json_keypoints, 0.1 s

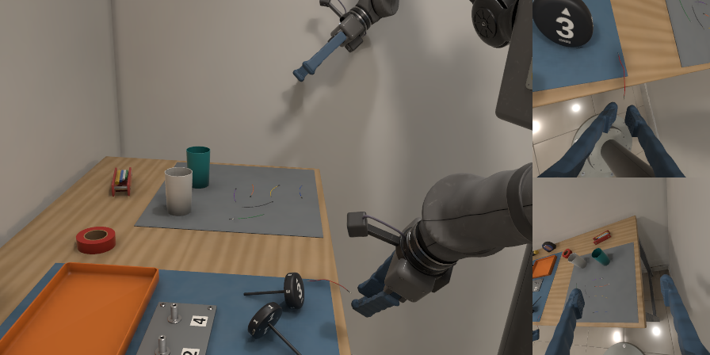R 349 -521 237, 74 7 -67, -16 -95 -28, 124. L 418 39 -16, 11 -57 -81, -61 -69 40, 14. Camera 734 589 403, -25 -90 -35, -97 25 5
{"right": {"points": [260.2, -530.1, 317.1, 360.1, -452.9, 256.6, 337.7, -589.5, 216.9]}, "left": {"points": [404.4, 107.5, 81.5, 407.5, 27.0, -9.0, 428.1, 50.4, -22.7]}}

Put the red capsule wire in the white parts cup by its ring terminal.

{"right": {"points": [260.3, -529.9, 317.2, 360.2, -452.8, 256.6, 337.7, -589.4, 216.9]}, "left": {"points": [411.5, 115.4, 73.6, 410.0, 27.0, -9.3, 430.6, 48.5, -25.6]}}
